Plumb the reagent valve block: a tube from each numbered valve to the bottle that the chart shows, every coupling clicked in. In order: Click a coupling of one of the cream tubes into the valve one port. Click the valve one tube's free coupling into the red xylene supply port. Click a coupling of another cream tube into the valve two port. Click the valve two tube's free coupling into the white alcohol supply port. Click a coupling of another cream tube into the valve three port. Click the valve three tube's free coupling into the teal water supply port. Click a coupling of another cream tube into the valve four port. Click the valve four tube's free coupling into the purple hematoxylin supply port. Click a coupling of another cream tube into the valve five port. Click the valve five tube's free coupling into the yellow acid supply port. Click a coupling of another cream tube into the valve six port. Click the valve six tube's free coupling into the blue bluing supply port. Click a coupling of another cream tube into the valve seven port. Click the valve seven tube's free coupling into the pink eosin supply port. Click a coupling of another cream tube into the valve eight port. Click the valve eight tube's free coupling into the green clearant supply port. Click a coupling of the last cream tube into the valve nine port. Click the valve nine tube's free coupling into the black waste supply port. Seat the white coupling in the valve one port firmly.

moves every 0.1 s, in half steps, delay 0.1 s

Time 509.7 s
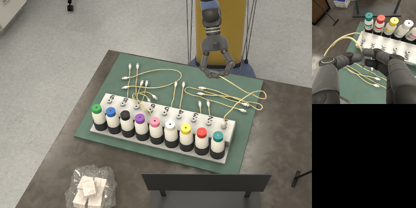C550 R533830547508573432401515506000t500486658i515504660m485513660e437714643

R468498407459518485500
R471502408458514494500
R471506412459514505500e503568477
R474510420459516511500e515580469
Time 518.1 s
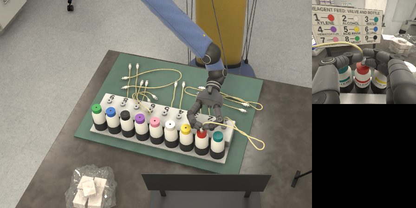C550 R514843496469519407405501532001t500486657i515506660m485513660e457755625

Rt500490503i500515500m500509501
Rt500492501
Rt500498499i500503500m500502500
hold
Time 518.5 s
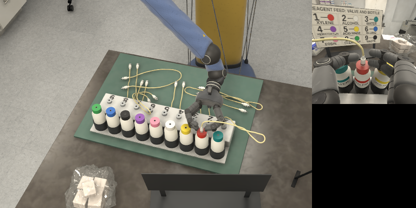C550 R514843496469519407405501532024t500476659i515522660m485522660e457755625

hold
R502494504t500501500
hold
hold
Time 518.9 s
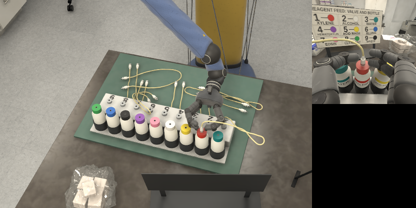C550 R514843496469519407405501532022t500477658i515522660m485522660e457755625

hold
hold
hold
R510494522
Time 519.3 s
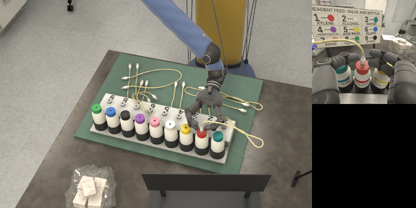C550 R514843496469519407405501532022t500477658i515522660m485522660e457755625

R516490541
R523486558
R527482567499498498500
R529474577503492492500
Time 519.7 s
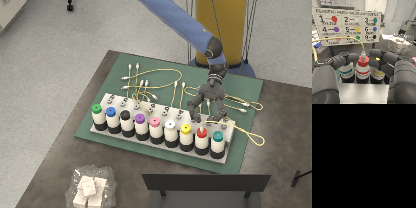C550 R518840508470519407405501531022t500477658i515522660m485522660e451757627

R530468583510482483500e432466530
R524468575515474474500
R516474563521470469500
R514478553527470471500
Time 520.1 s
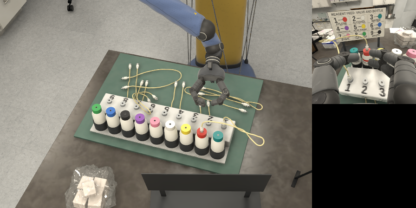C550 R523836522487530406403514518022t500477658i515522660m485522660e439750633

R513480549532470473500
R512484552538470477500
R509486557540472482500e437464551
R510490563544476492500e467458534
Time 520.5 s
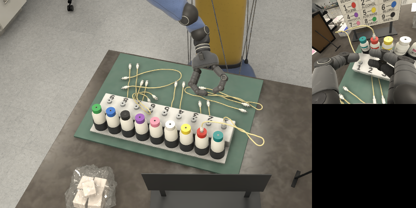C550 R526833534513553416404529504022t500477658i515522660m485522660e423737645

R512496567547482503500e496448517
R509508566548490516500
R507518562546496526500
R507526556545502528500
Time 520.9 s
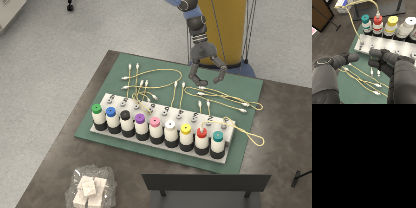C550 R527835548517577439403523502022t500477658i515522660m485522660e422726648

R503534547543506529500
R500542539543510529500
R497548534546514526500
R496552526546514519500
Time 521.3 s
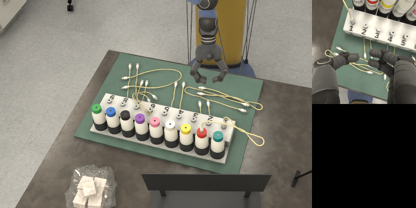C550 R526844558497594466401501511022t500477658i515522660m485522660e441719640

R495556519544512511500
R496560515537510506500e560546463
R496562511527508501500e542550471
R499554507515504500500e524544481
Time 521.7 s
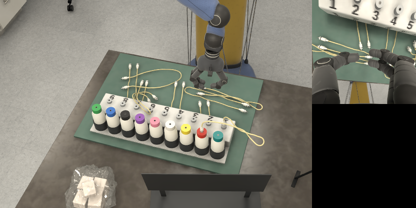C550 R524857563489599495402490518022t500477658i515522660m485522660e456725631

R501540506506502499500
R502520504
hold
hold
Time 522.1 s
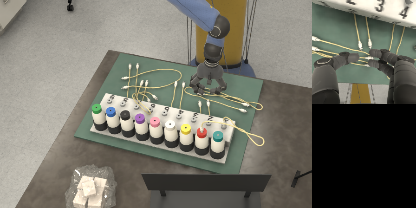C550 R524865563490599500402490519022t500477658i515522660m485522660e459732628

hold
hold
hold
R500498500
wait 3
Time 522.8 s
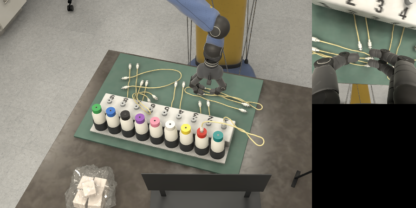C550 R524865563490599500402490519022t500477658i515522660m485522660e459732628

R505508491501500502500
R506522480501500506500
R507534477500498509500
R508540479500498509500
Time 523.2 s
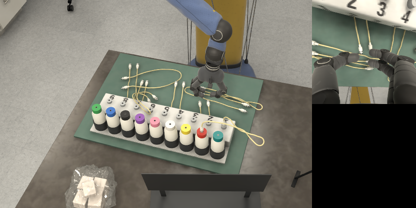C550 R524869560487599500403487519022t500477658i515522660m485522660e463734627

R507538486499500507500
R504534494
R501530502
R501526502
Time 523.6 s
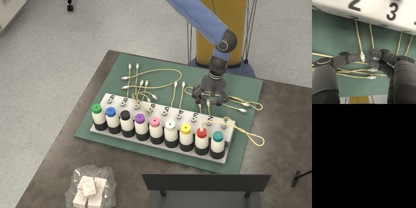C550 R525878557483599500403483519022t500477658i515522660m485522660e471740624

R501520502
R503516503t500504500i500496500m500496500
R503512503t500505500i500495500m500495500
R503508501m500495500
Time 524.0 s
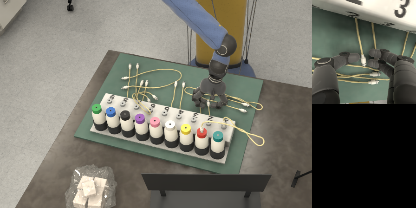C550 R525883557483599500403483519016t500480658i515519660m485519660e471744623

R501504502t500503500i500495500m500495500
Rt500502501i500495500m500500501
Rt500503501i500495500m500501500
Rt500503501i500495500
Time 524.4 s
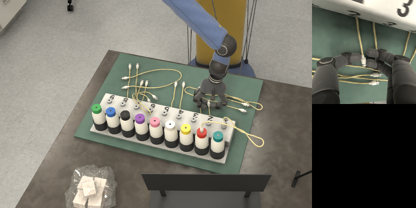C550 R525883557483599500403483519010t500482658i515514660m485516660e471744623

Rt500503501i500495500
Rt500503500i500495500
R496502502t500504500
R496500502t500499500i500501500
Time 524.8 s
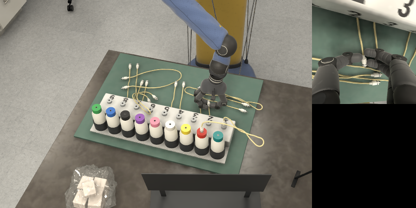C550 R525883557483599500403483519004t500486658i515508660m485518660e471744623

Rt500502499i500498499m500497499
Rm500496499
R501498502t500503499i500497499
Rm500497499
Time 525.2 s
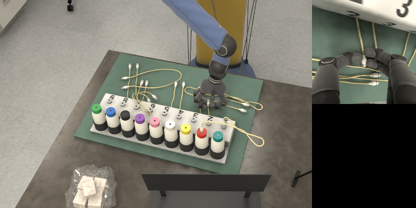C550 R525883557483599500403483519003t500486658i515507660m485516659e471744623

Rt500504498i500497498m500496499
R501496502t500505498i500496498
R501492502m500495499
R502484499t500506497i500496498m500495498
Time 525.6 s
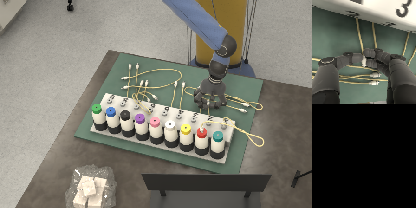C550 R525883557483599500403483519002t500486658i515506659m485516660e471744623

R500474496i500496498
R500468491
R500462489t500507497i500495498m500494498
R500458489t500507496i500494497m500493497
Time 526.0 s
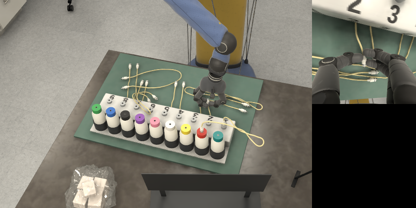C550 R525878555483599500403483519002t500487658i515506659m485516660e471741623

R500470491t500508496
hold
Ri500494496m500492497
Rt500506497i500496498m500494498
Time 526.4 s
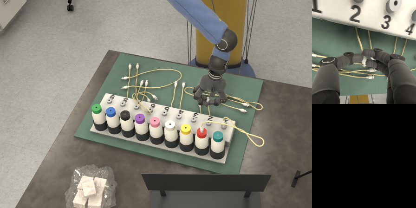C550 R524873554483599500403483519001t500487659i515505660m485515660e471738624

Rt500504498i500497499m500496499
hold
R505496502499504498500t500506496i500495497m500494498
R512494502499510494500t500507496
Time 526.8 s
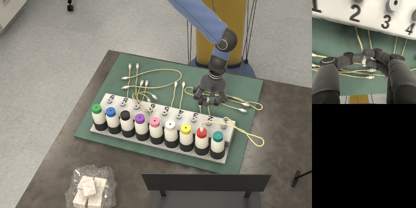C550 R524873554483599500403483519001t500487659i515506661m485515660e471738624

R517492499500520491500
R523490497503526486500
R528488494503534481500
R530486489505540481500t500508495i500494496m500493497
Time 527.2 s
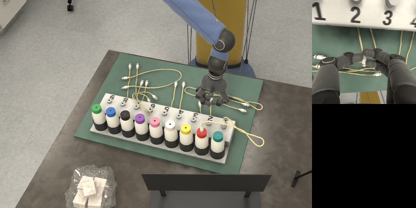C550 R528872553492600503407491535001t500487659i515505661m485515660e468741624

R530488485506546480500t500510494i500493495m500492496
R533488481506550480500t500511493i500492495m500490496
R532492478508552479500t500512492i500491494m500489495
R528492475509552481500t500514491i500489493e495542498
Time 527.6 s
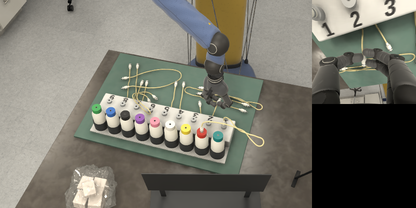C550 R536870549509599508425502566000t500487659i515505660m485515660e464748624

R522494475511548484500m500488495
R519494474510544487500m500488494
R516498478510540489500i500489493
R512498482508532492500
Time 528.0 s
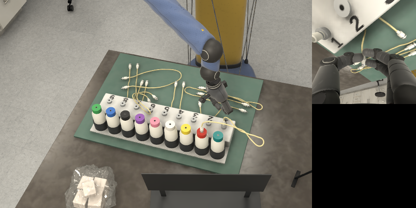C550 R541870542525596510457501590000t500487659i515505660m485514660e463758624

R510498489505522496500
R513494499
R521494508
R534492513
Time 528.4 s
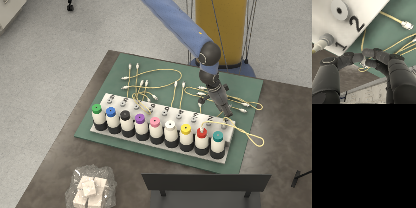C550 R543870541527596510466500594000t500487659i515505660m485514660e463760624

R547488517
R555486522
R562484523
R566484526
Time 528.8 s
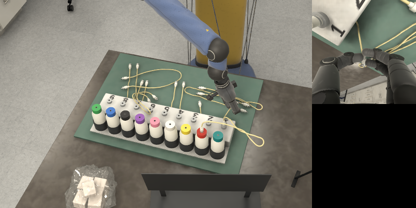C550 R552869544527596510466500594000t500487659i515504661m485514660e465760623

R569482529
R571478532t500516490i500490492m500488494
R574474535
R576474534
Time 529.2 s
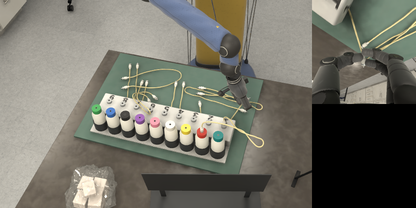C550 R564867548527596510466500594000t500487660i515503661m485514660e470760622

R578476534i500490492m500488494
R580476533
R582476532
R582476532t500516489i500489492m500487494
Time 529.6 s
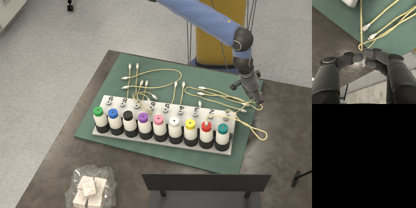C550 R577865553527596510467500594000t500487660i515504661m485514660e476760620

R582476532
R584476533i500488492
R584474533
R587474534e554492494
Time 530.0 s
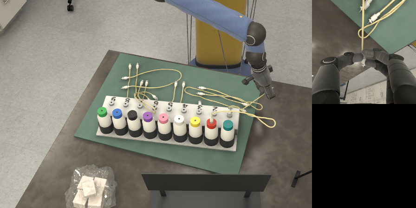C550 R590863558527596510467500594000t500487661i515504661m485513661e484760619

R586474532
R586474532
R584478533
R586476532
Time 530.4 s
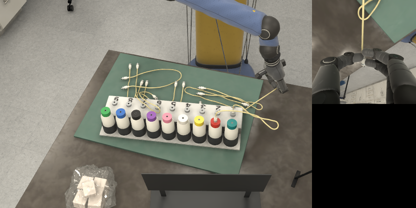C550 R606860564527596510467500594000t500487661i515504661m485513661e495759618

R584476533
R582478534
R579480531
R573482527
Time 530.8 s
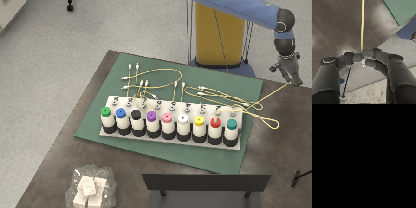C550 R619857569527596510466500594000t500487661i515503661m485514661e503758618

R568486525
R562488523
R562488523
R562488521
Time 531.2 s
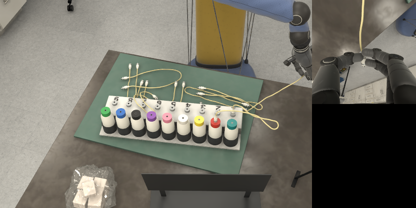C550 R634854574527596510466500594000t500487661i515503660m485514661e515758619

R561488524
R561486524
R555486522
R547490519
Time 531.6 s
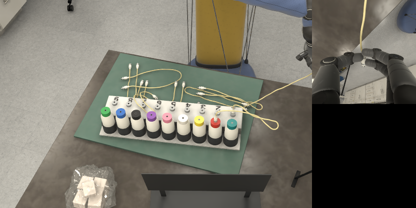C550 R647852579527596510466500594000t500487661i515503660m485514661e526757621

R535492515
R522492510
R511494506
hold
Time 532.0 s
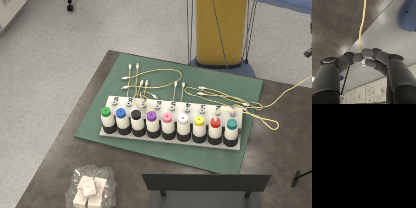C550 R654851581527596510466500594000t500487661i515503660m485514661e534756622

hold
R499496503502500499500
hold
hold
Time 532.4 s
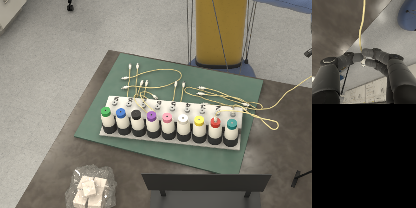C550 R654851581527596510466500594000t500487661i515503660m485514661e534756622

R488484498
R473470494
R456460489497496499500e460470493
R445460489495488498500e452448495
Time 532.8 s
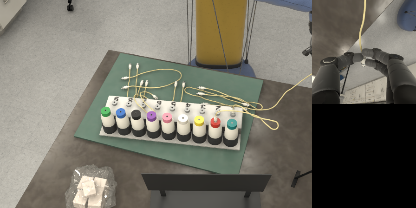C550 R650847580527596510465500594000t500487661i515503660m485514661e531755622

R430462485488474498500e441444495
R422466486480460498500e430450495
R418476488471456499500e420452498
R418482488466460502500
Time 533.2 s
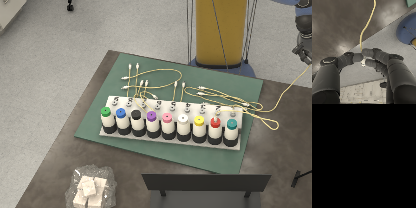C550 R635840576527596505445511583000t500487661i515503660m485514661e517743620

R421484489463464505500
R425488489462468508500
R425492489460472509500
R424494490460474509500t500515490i500490494m500488494e425480509
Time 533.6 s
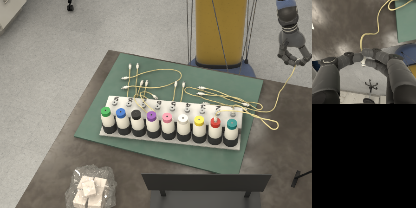C550 R614838572524595481423531556000t500487661i515503660m485514661e494730622

R423494488461474510500t500516489m500487493e428486510
R420498487460474513500t500515490i500491494m500488494
R419500485461476515500t500516489i500490493m500487493
R417502486460478518500i500489493
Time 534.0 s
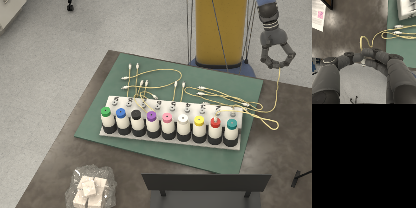C550 R596837568522588457412536529000t500487661i515503660m485514661e477725625

R419504485460478519500
R418506483461480521500t500515490i500490494m500488494
R418508481461484521500t500516489m500487493
R418510481461488521500i500489493e459498511
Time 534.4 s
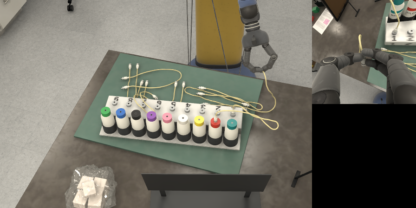C550 R580838564519577438405529507000t500487661i515503660m485514661e468722628

R417512479460494518500e466506508
R418514477459502516500t500515490i500490494m500488494
R422518477461508510500t500516489i500490493m500487493
R428518475459512507500i500489493
